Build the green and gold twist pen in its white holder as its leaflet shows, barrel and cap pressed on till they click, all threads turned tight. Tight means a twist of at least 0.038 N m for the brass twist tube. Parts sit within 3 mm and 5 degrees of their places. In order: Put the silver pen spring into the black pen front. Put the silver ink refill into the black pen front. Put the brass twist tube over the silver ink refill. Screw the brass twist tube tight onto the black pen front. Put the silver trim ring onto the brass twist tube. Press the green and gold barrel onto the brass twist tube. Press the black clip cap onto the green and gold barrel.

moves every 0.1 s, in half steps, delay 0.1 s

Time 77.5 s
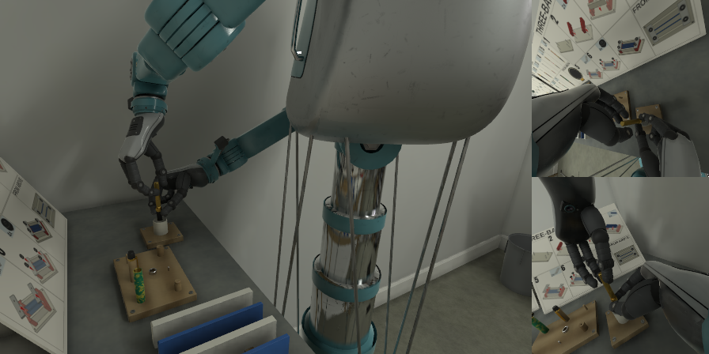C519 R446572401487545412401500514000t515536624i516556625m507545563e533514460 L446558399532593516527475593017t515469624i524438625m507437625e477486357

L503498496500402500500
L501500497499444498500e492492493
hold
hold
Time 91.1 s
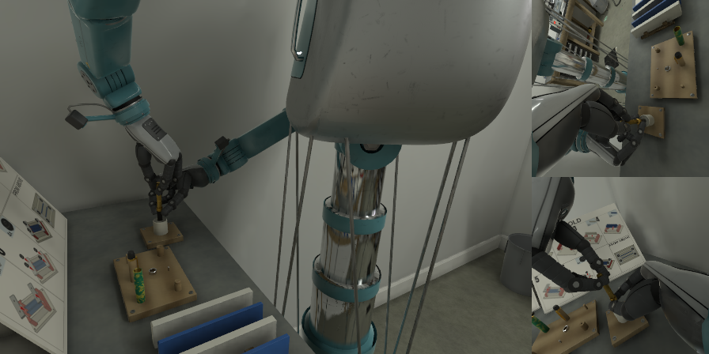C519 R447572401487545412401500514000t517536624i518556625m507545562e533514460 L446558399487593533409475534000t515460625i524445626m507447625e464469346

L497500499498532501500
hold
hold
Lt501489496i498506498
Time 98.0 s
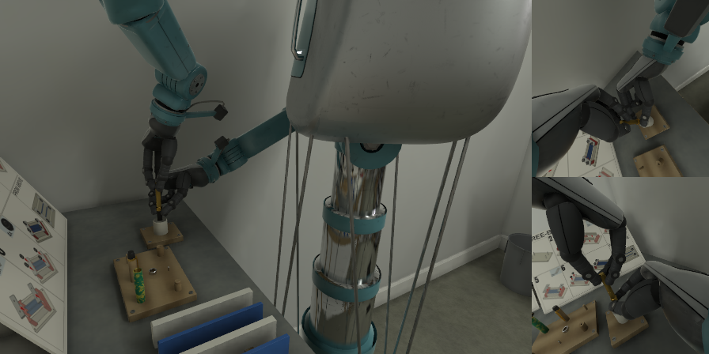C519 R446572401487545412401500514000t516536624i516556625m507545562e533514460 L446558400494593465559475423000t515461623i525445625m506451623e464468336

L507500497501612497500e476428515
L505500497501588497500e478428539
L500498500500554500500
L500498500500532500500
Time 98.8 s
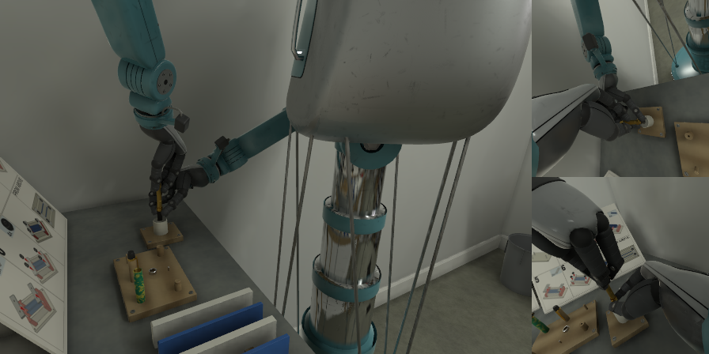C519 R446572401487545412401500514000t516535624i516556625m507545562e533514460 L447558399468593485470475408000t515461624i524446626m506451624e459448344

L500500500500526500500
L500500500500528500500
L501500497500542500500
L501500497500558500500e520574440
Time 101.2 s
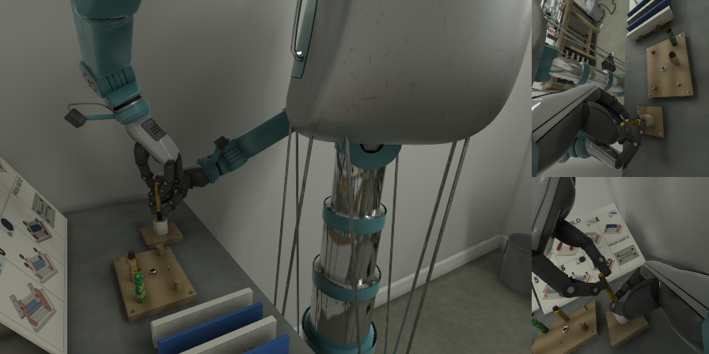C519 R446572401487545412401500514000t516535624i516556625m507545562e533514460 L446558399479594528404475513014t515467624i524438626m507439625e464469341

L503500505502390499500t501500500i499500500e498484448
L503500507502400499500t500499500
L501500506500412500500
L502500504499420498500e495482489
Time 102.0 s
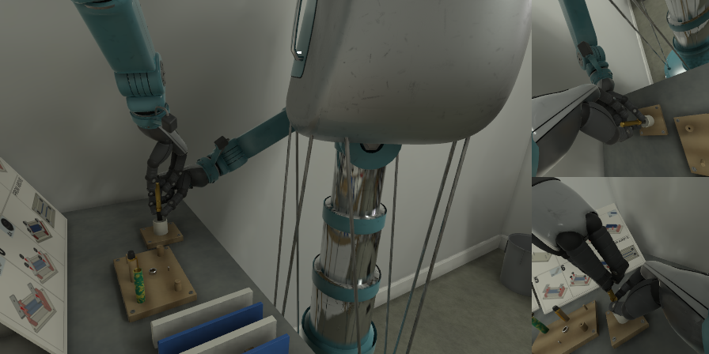C519 R446572401487545412401500514000t515535624i516556625m507545562e533514460 L447558399468594485470475408017t515469625i523437625m507437625e464466327

L495500504500402500500
L491500504500394500500
L491500504501388502500
L493500503499386503500
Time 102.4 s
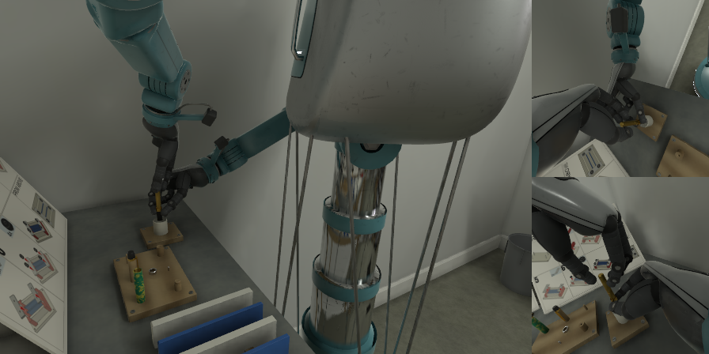C519 R446572401487545412401500514000t515535624i516556625m507545562e533514460 L447558399483594469528474407017t515469625i523437625m507437625e469475327

L491500500498384501500e522544547
L493500499498386501500e519534555
L493500499498386501500
L494502496500386500500
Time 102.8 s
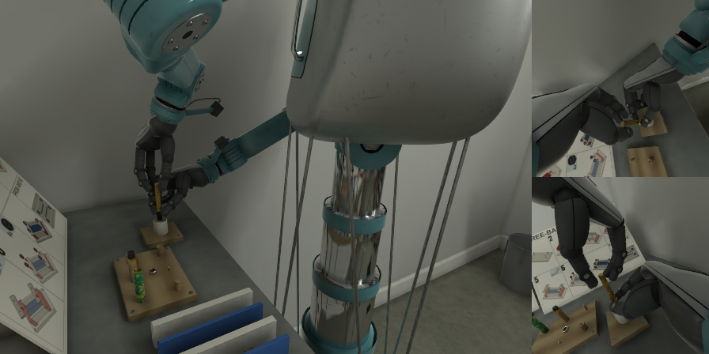C519 R446572401487545412401500514000t515535624i516556625m507545562e533514460 L446558400514594468591475466017t515469625i523437625m507437625e475487339

L495502494500386500500e520522561
L497502495497386499500e515512561
L499500494497386499500
L501500493499388498500e513502551
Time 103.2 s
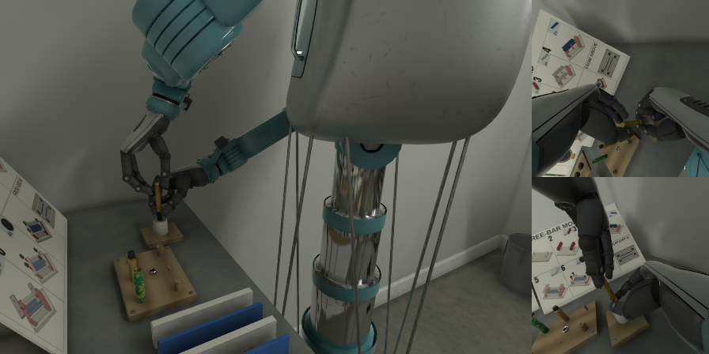C519 R446572401487545412401500514000t515535624i516556625m507545562e533514460 L445558399533594488586475544017t515469625i523437625m507437625e479490351

L501500493500388500500e494484540
L503502492498388501500e480468529
L502500495498386501500e474464516
L502498495499386498500e475466503
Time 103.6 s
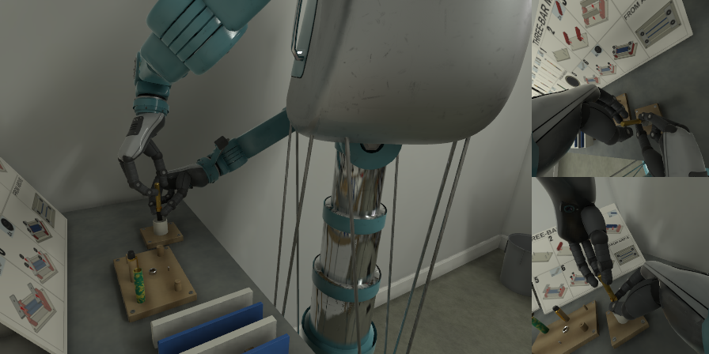C519 R446572401487545412401500514000t515535624i516556625m507545562e533514460 L446558399532594516528475593017t515469625i523437625m507437625e476485357

Rt501519493 L505498496499390498500e478476490
L502498495499424498500
L501500497500466500500
L500500500
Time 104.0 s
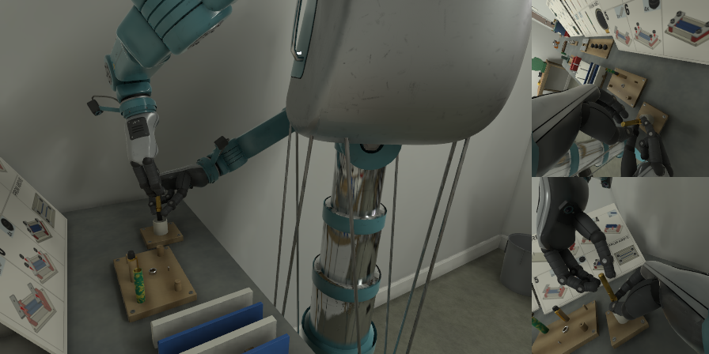C519 R446572401487545412401500514000t515535624i516556625m507545562e533514460 L446558399517593532468475591017t515469625i523437625m507437625e473483355

hold
hold
hold
hold
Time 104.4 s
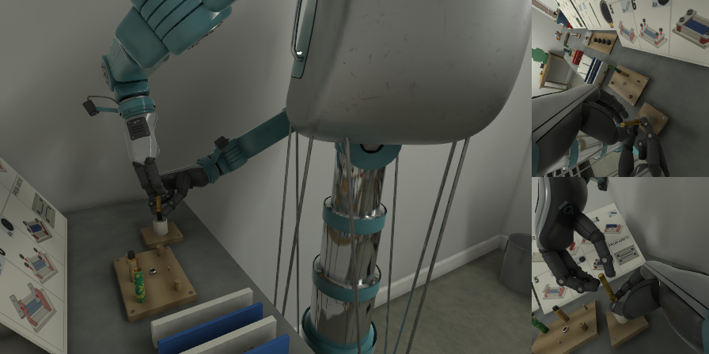C519 R446572401487545412401500514000t515535624i516556625m507545562e533514460 L446558399515593532465475590017t515469625i523437625m507437625e473483355

L500500500500502500500t500495500i500504500m500505500
L500500500500504500500t500494500i500505500
L500500500500506500500i500505500m500505500
Lt500495500i500505500m500505500
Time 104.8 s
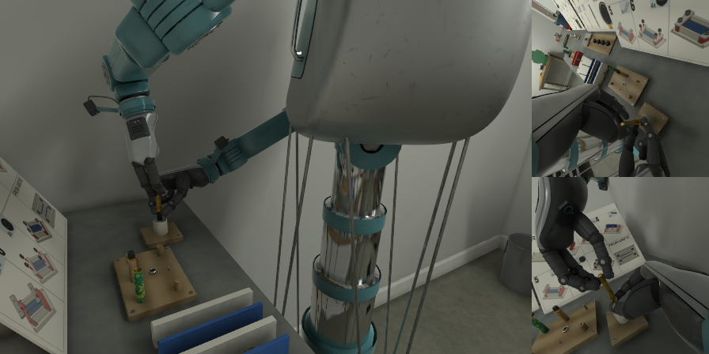C519 R446572401487545412401500514000t515535624i516556625m507545562e533514460 L446558399516593532467475591008t515465625i523441626m507442625e473483355

L500500500500504500500t500500499i500505500m500505500e496492502
L500500500500506500500i500506500m500506500e495490503
L498500501500508500500t500495499i500502499m499501499e495490503
L499500503500512500500t501487497i499503498m499502498e495492503
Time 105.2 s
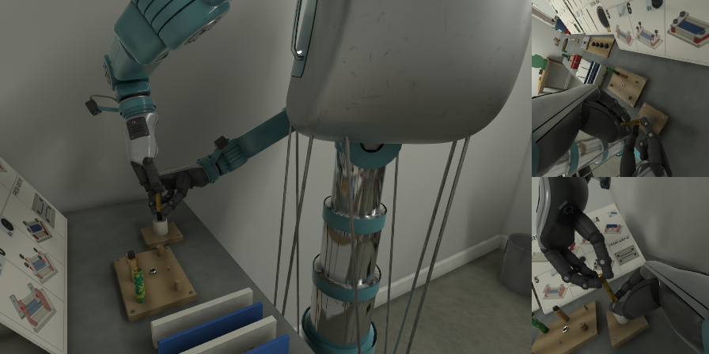C519 R446572401487545412401500514000t515535624i516556625m507545562e533514460 L446558398517593531471475592004t515465624i524446626m507447626e473481355

L499500503500534500500t501482494i499504497m499503497
L496500502500560500500t501485495m500505498
L497500504500586500500t500488496i498507498m500505498
L496500506500604500500t501488496i498507498
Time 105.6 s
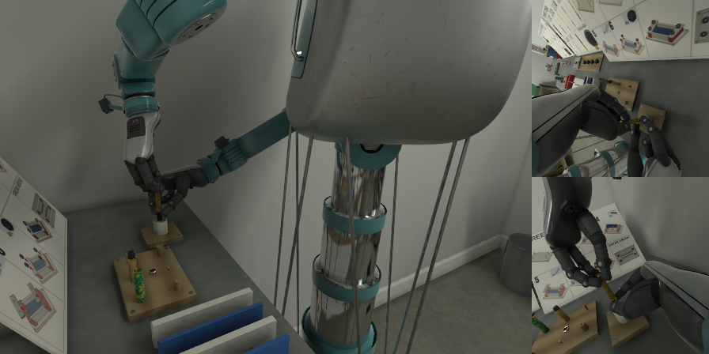C519 R446572401487545412401500514000t515535624i516556625m507545562e533514460 L446558399528593522509475596000t516460624i524444625m506447625e472480357

L496500506501612502500t501486495i498508497m500506497
L499500507501614502500
L501500506500614500500e482480471
L502500508500612500500
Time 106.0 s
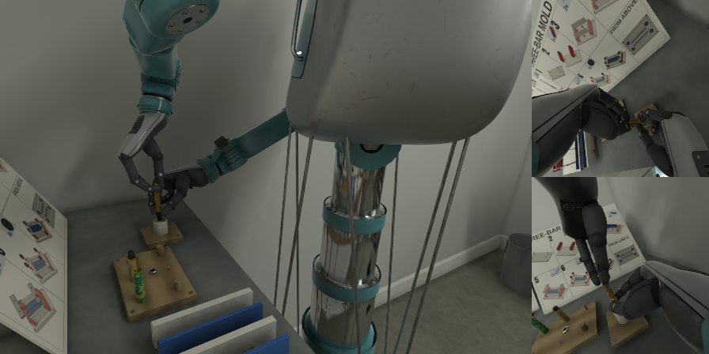C519 R446572401487545412401500514000t515535624i516556625m507545562e533514460 L446558399535594494577475559000t516460624i524445625m507448625e469477353

L503500507500612500500
L504500505502612499500e481472458
L504500505502612499500
L506500504500612500500
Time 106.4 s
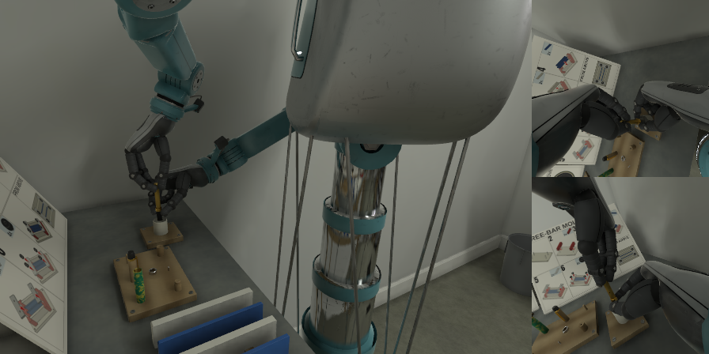C519 R446572401487545412401500514000t515536624i516556625m507545562e533514460 L446558400522594473597475495000t517460624i524445625m507448624e466473347

L508500503500614500500
L507500501501614497500e494484445
L506500499501612497500
L506500499502612499500
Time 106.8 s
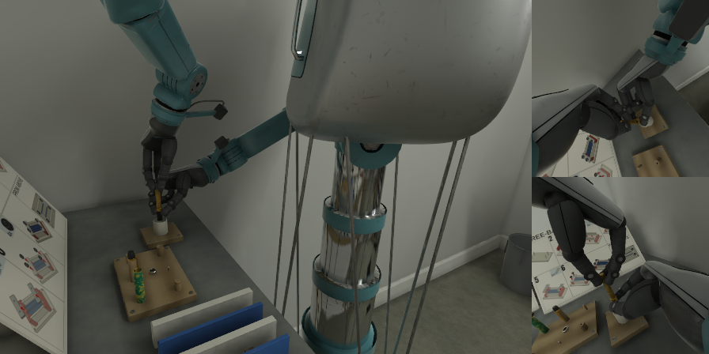C519 R446572401487545412401500514000t515535624i516556625m507545562e533514460 L446558399492593465554475420000t517460624i524445625m507448624e464467335

L507500497500614500500e479438497
L507500497500608500500e475422523
L504500498502578499500e481434535
L503500501502546499500
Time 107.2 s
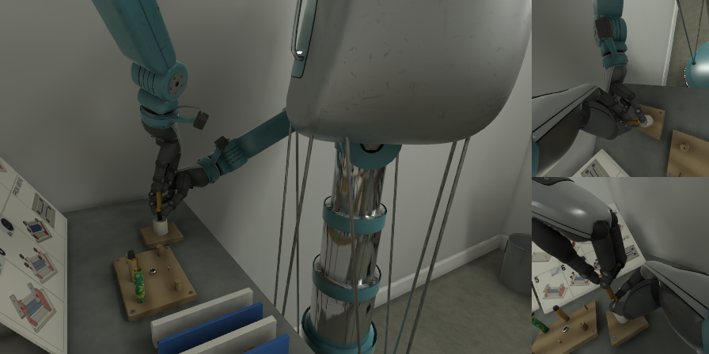C519 R446572401487545412401500514000t515535624i516556625m507545562e533514460 L447558399471593479488475404000t517460624i524445625m507448624e460454337

L503500501500530500500t500490497i498505499m499503499
L503500501499526498500t499489496i498506498m499503498
L503500501499526498500t500487496e498472534
L500500500500524500500t500486494i498508497m500504497e499488518
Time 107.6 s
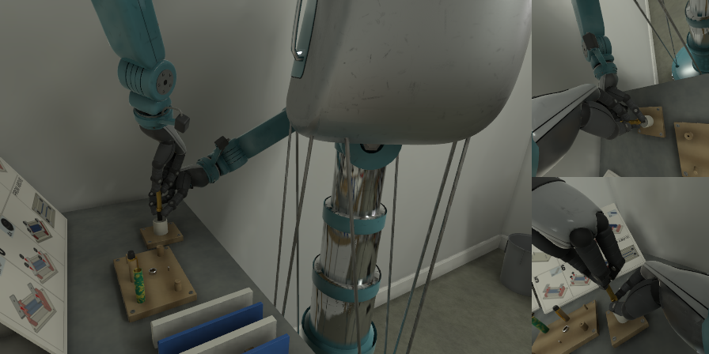C519 R446572401487545412401500514000t515535624i516556625m507545562e533514460 L447558399468593485468475409000t517460624i524445625m506449624e459448344

L500500500500524500500t500485494e500502496
L501500502500526500500
L503500501500534500500t500487495i499507497m500504498
L502500499500548500500e515566438
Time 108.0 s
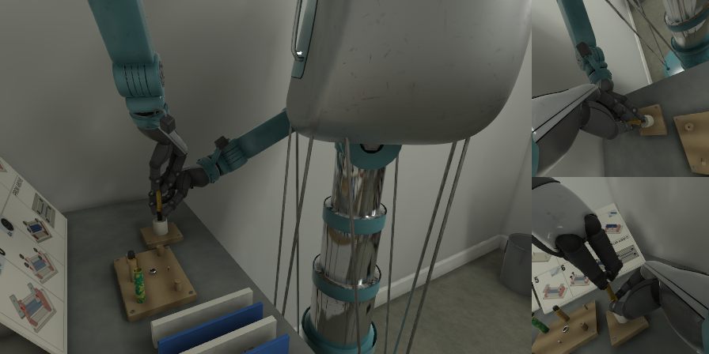C519 R446572401487545412401500514000t515535624i516556625m507545562e533514460 L446558399466593491454475415000t517460624i524445625m506449624e459449342

L501498497500560500500t500485494i498508497e522574443
L500498496500568500500e524572462
L500500496501586502500t499486495
L499502494501604502500
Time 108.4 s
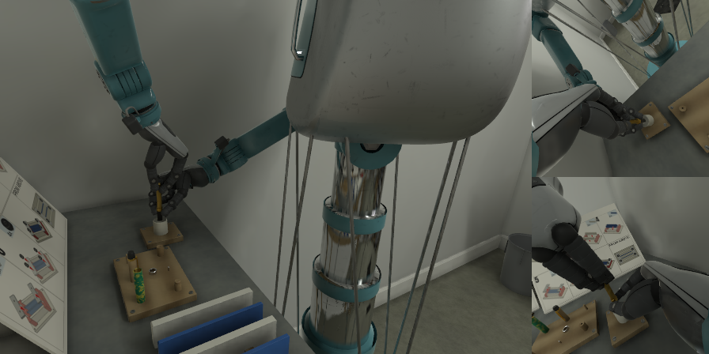C519 R446572401487545412401500514000t515535624i516556625m507545562e533514460 L446558399466593509417475450000t519458623i524445625m506449624e463466331

L497500495500612500500
L497502495500614500500
L496502497500616500500e501504574
L496502497498612501500
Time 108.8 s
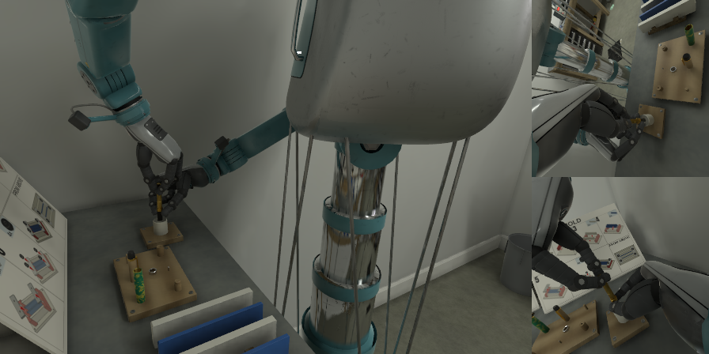C519 R446572401487545412401500514000t515535624i516556625m507545562e533514460 L446558399483593532406475525000t521457623i524444626m506451623e464469343

L496500497498574501500
L499502498498532501500
hold
hold
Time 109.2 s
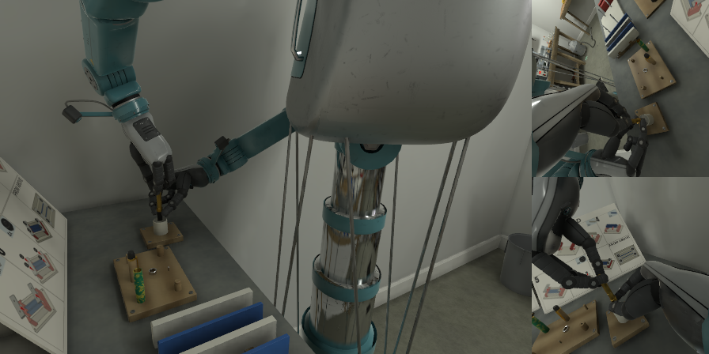C519 R446572401487545412401500514000t515535624i516556625m507545562e533514460 L446558399495593536420475554000t523454623i524444626m506451623e465469349

L502500499498492501500t494491496
L504500498500480500500t494496498i498505498m500499500
L504500500500458500500t493506500i499499499m501492501
L507500501499434498500t492513502i500494500m501487502e497498460
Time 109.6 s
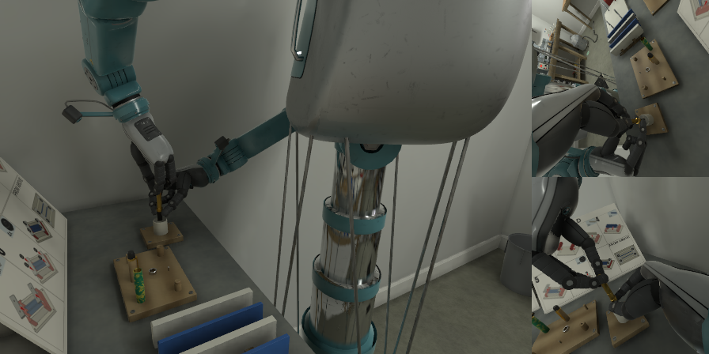C519 R446572401487545412401500514000t515535624i516555625m507545562e533514460 L446558399489593534413474542000t522456623i524443625m506449624e464469346

L507500501499410498500t493514502i500493500m501487502
Rt502520492i503485494 L504500503500394500500t494511501m500491501
L504500503500388500500t498505500i500498500m500497500e499490436
L503498505500388500500t500501500m500501500
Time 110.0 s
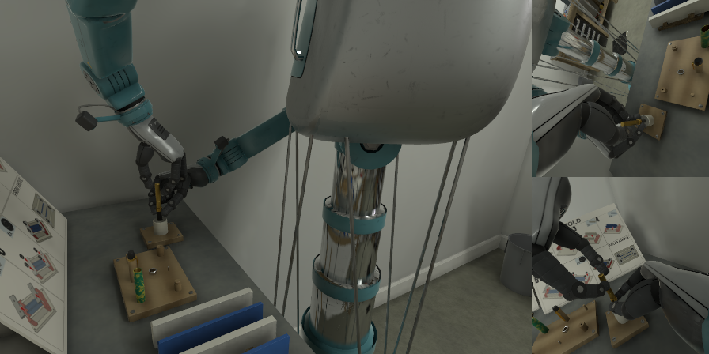C519 R446572401487545412401500514000t515536624i517556625m507545562e533514460 L447558399469593518407474474019t515471624i524437625m506436625e464468334

L501498506502400499500t501499500m500501500
L501500506502414499500m500501500e493474481
L502500504501420497500t500499500e493480490
L500500504501424497500e502500486
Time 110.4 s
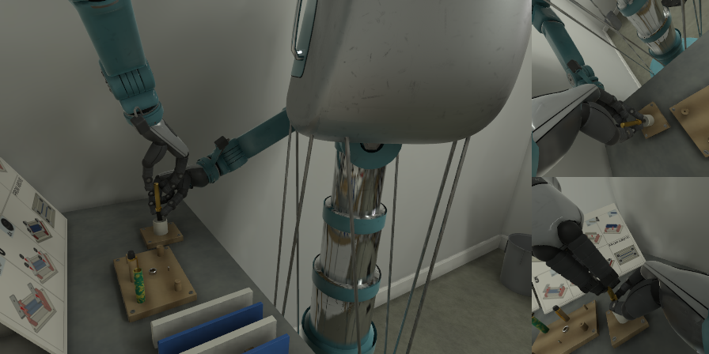C519 R446572401487545412401500514000t515536624i517557625m507545562e533514460 L447558399464593496442475423018t515470624i524437625m506437625e463463330

L502500504499426498500
L500500504500424500500e515530484
L496500506500414500500
L494500505500402500500
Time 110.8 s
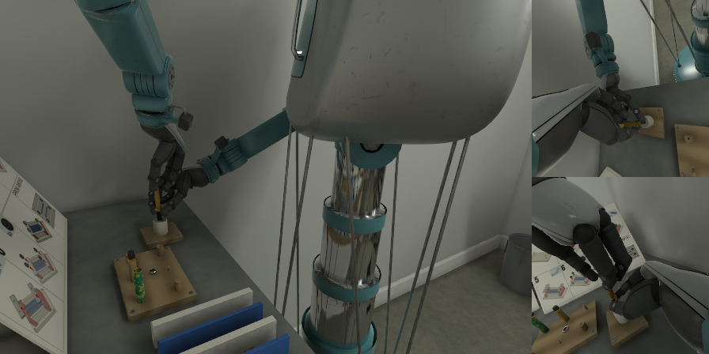C519 R446572401487545412401500514000t515536624i517557625m507545562e533514460 L447558399471594480484475405017t515469624i524437625m506437625e464466327

L491500504500394500500
L490500502498388501500
Rt502518493i502483492 L492500502498384501500e524550537
L494500501499384503500e520542548
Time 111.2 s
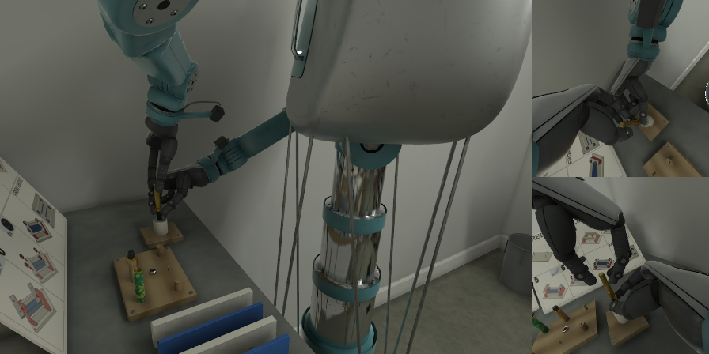C519 R446572401487545412401500514000t515536624i517557625m507545562e533514460 L446558400497594465562474426017t515469624i524437625m506437625e472481330

L493502499498386501500
L492502497498386501500
L494502496498386501500e520526561
L496500495498386501500
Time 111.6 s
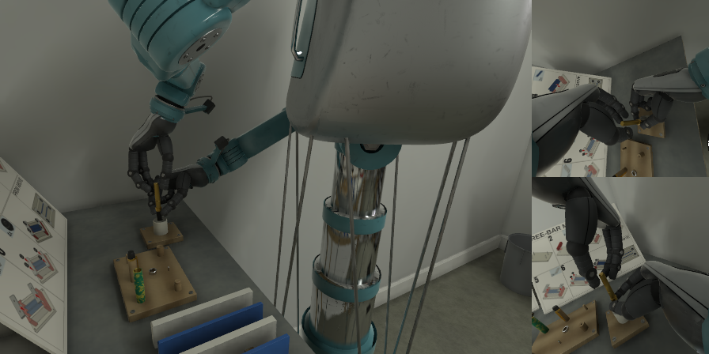C519 R446572401487545412401500514000t516536624i517557625m507545562e533514460 L446558399523594473597475495017t515469624i524437625m506437625e476488342

L497500493499386498500
L498502492499386498500
L501502493499386498500e511500552
L504502494497388499500e493480541
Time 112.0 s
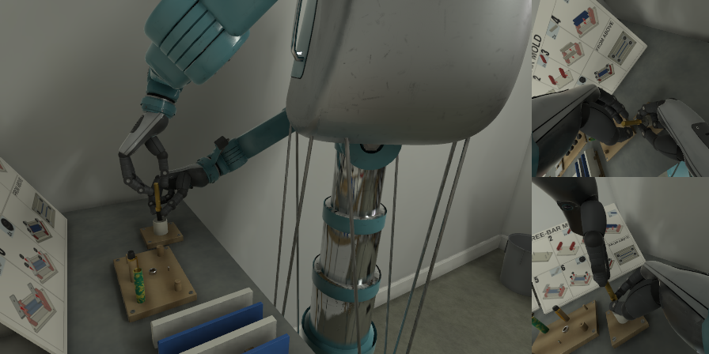C519 R446572401487545412401500514000t516536624i517557625m507545562e533514460 L445558399535593496576474560017t515469624i524437625m506437625e479491350

L503500492497388499500e478466528
L501498493498386501500e474464516
L502498495498386501500e475466503
L505498496500390500500e478474490
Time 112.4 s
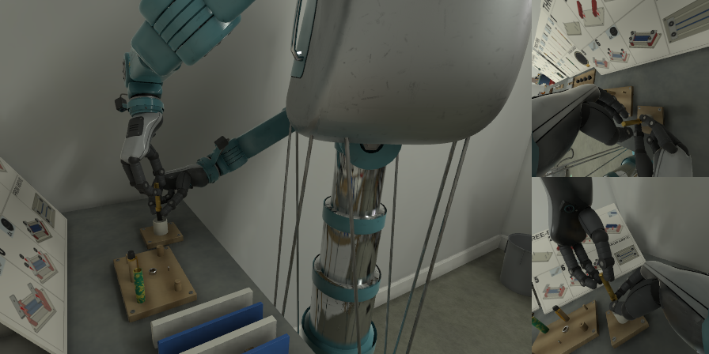C519 R446572401487545412401500514000t516536624i517557625m507545562e533514460 L446558399528594522508475596017t515469624i524437625m506437625e476485357

L503498496499424498500
L501500497499466498500
hold
hold
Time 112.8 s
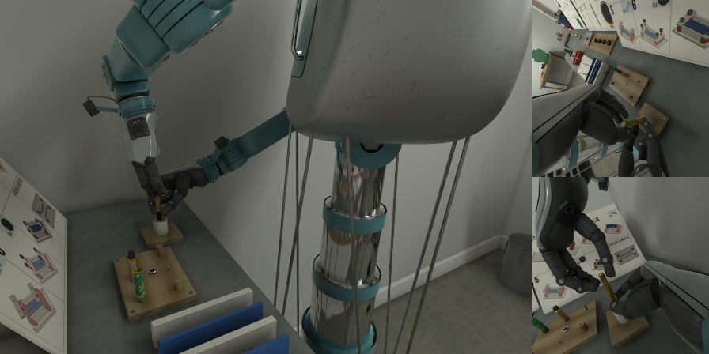C519 R446572401487545412401500514000t516536624i517557625m507545562e533514460 L446558399516594532465475590017t515469624i524437625m506437625e474482356

hold
hold
L500500500501502502500t500496500i500504500m500504500
L498500501501504502500t500495500i500505500m500505500
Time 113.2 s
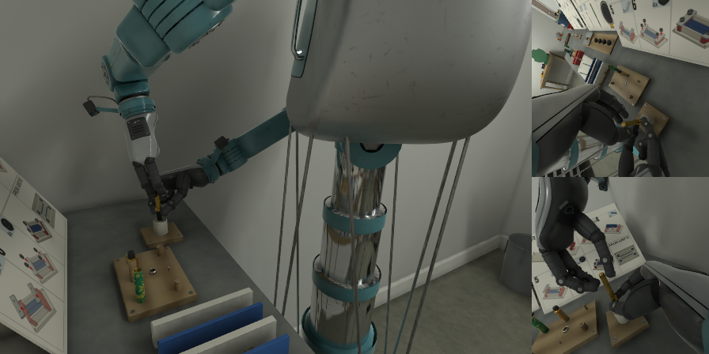C519 R446572401487545412401500514000t516536624i517557625m507545562e533514460 L446558399516594532465475590017t515469624i524437625m506437625e474482356

L499500498500506500500t500495500i500505500m500505500
Lt500495500i500505500m500505500
L500500500500504500500t500495500i500505500m500505500
L498500501500506500500t500501500m500505500e494492501
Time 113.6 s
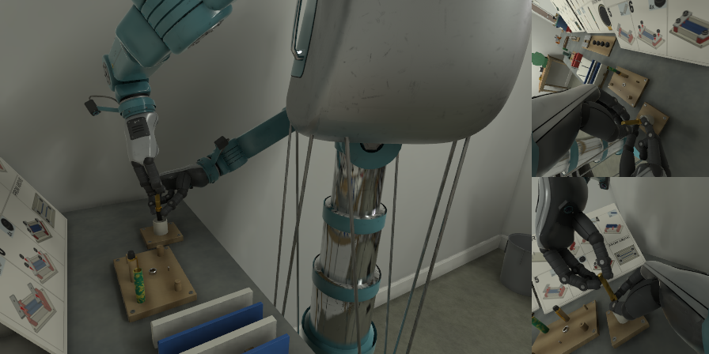C519 R446572401487545412401500514000t516536624i517557625m507545562e533514460 L446558398516594531468475592005t515464625i524443626m507445625e473482355

L499500503500508500500t500498499i499502499m500501499e492488502
L498500501500512500500t501490497i499504498m500502498e493490503
L499500503500534500500t502482494i498506497m499504497
Rt503519493i502484494 L497500504500560500500t502480493i498509497m499506497
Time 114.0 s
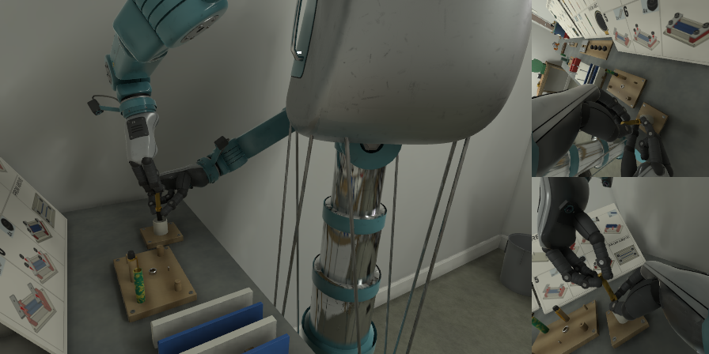C519 R446572401487545412401500514000t516536624i517556625m507545562e533514460 L446558399520594529481475595001t515462624i524444625m506448624e472480356

L497500504500588500500t502483493i498510496
L496500506500606500500t502485494i497512496
L496500506500614500500t502485494i497510496m500505498
L498500505500614500500
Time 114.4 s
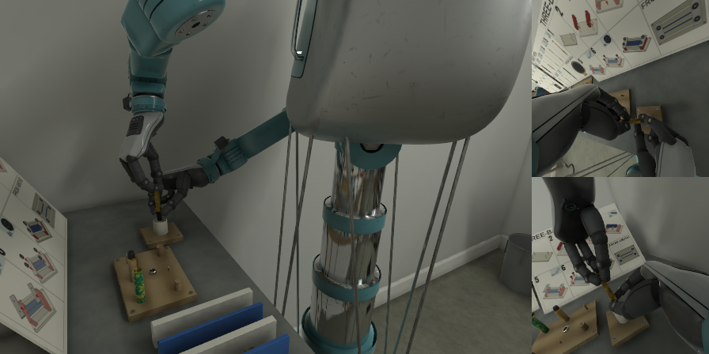C519 R446572401487545412401500514000t517536624i518557625m507545562e533514460 L446558399534594508547475585000t517458623i524444626m506450623e471479356

L501502506502614499500e481480469
L502500508502616499500
L503500505500616500500
L504502505500614500500e481472458
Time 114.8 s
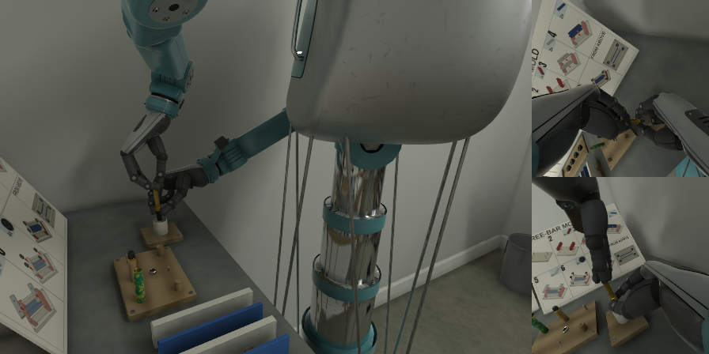C519 R446572401487545412401500514000t517536624i518557625m507545562e533514460 L446558400529594480594476522000t520457623i524444626m506452623e467475349

L506500504502614499500
L505500502502616499500
L507500501500616500500e491482447
L507500501500606500500
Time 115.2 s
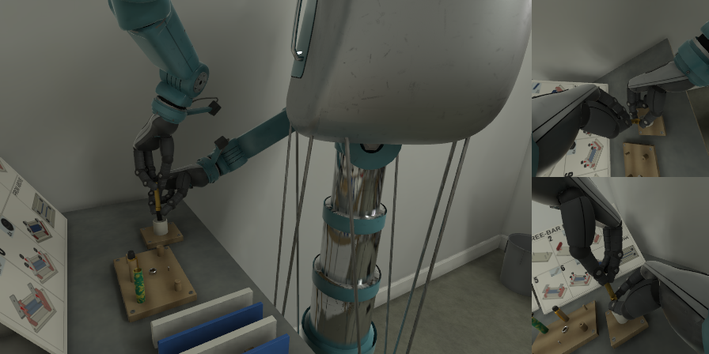C519 R446572401487545412401500514000t517536624i517557625m507545562e533514460 L446558400509594466585475454000t522455622i524443626m506453622e465470342

L503500501500568500500e499492470
Lt494494498i498510497m500499500
Lt493497499i498509497m500498500
Rt501518493i501483492 L500500500500500500500
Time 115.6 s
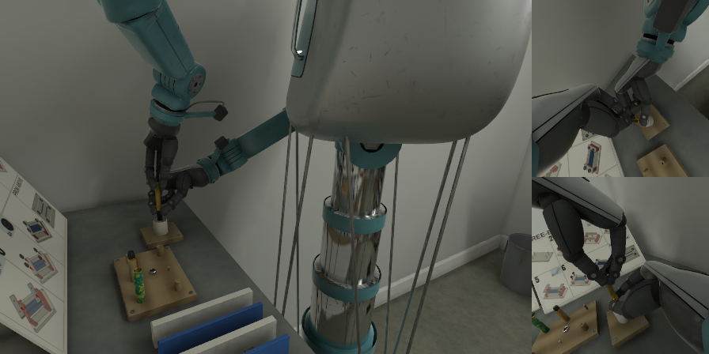C519 R446572401487545412401500514000t517537624i518557625m507545562e533514460 L446558399494594465560475424000t523453622i524443626m505453622e464468335

Lt494494498i498510497m501499500
Lt494492496i498511496m500501499
Rt501509497i502491497 L498502501497496499500t494494498i498509497m500499500
Rt501500500i500500501 L499502503497488499500t493503500i499502498m501493501
